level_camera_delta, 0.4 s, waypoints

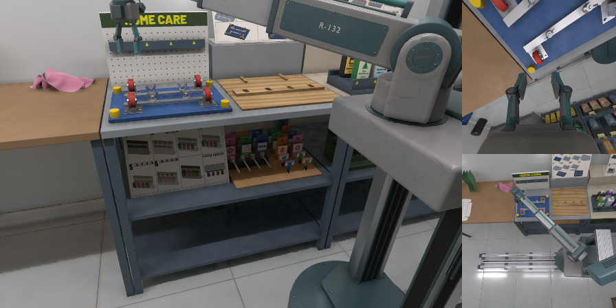R -322 185 1008, -1 100 -5, 97 0 -24, 46. Base. Camera 1202, 1 49 87, 100 -1 0

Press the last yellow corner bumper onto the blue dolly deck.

R538518520506500498500 B499500500
